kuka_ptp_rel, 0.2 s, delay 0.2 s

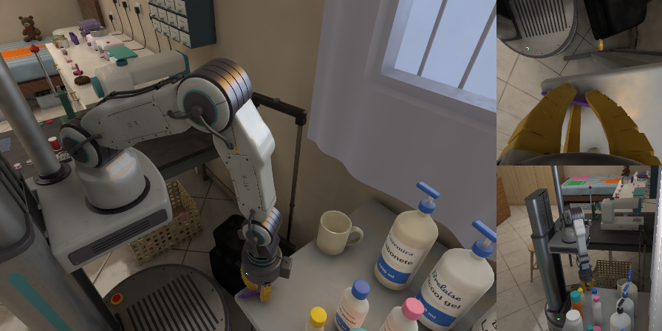R joints 60 59 112 9 23, 249 -333 746, 0 0 -100, 99 12 0, 19. Torso joints 501. Camera 13 -624 1435, 45 64 -62, 81 -59 -2

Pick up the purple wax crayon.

PTP_REL {A1 -0.09, A2 -2.48, A3 1.37, A4 0.82, A5 0.11}
GRIP(13.2)
